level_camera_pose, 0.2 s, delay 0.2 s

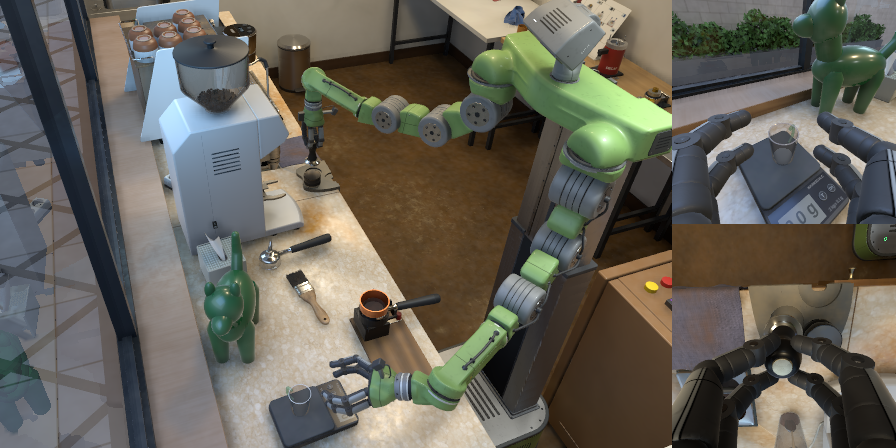R -59 1183 1800, -3 100 -1, 35 0 -94, 8, tips 22 -10 143, 18 14 145, -18 11 145, -18 -13 145. L 19 1155 775, -94 26 21, 22 0 98, 62, tips 18 39 146, 18 -39 146, -18 -39 146, -18 39 146. Base. Camera 1321, 1 66 75, 100 -2 0
R485796700497600499535500406008t500500500i500500500m500500500r500500500 L505789444406526521522500598062t500500500i500500500m500500500r500500500 B500500500

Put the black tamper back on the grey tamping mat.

R488804699487599497534501406000t497521488i500461475m500465476r500538475
